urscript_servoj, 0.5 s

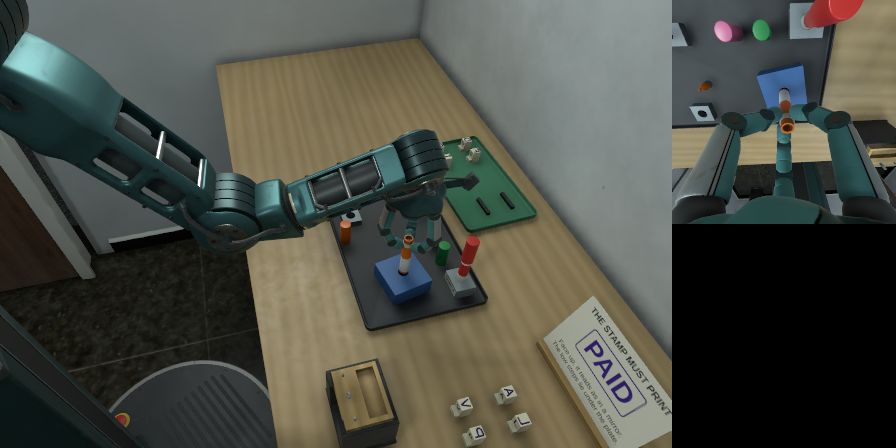R joints 36 29 83 34 -93 122, 498 -236 128, -3 -2 -100, -87 -49 4, 12, tips 0 -11 152, 14 8 152, -13 8 152. Torso joints 724. Base. Camera 52 -531 757, 45 49 -75, 73 -69 -1
servoj([0.6315, 0.5020, 1.4530, 0.5916, -1.6318, 2.1320])
rq_move(234)
set_thumb([0.000, -0.011, 0.152])
set_index([0.014, 0.008, 0.152])
set_middle([-0.013, 0.008, 0.152])
set_torso([0.724])
set_base([0.000, 0.000, 0.0000])

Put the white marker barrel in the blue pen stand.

servoj([0.6303, 0.4876, 1.4088, 0.5909, -1.5821, 2.0998])
rq_move(255)
set_thumb([0.000, -0.003, 0.148])
set_index([0.000, 0.002, 0.145])
set_middle([0.000, 0.003, 0.145])
set_base([0.000, 0.000, 0.0002])
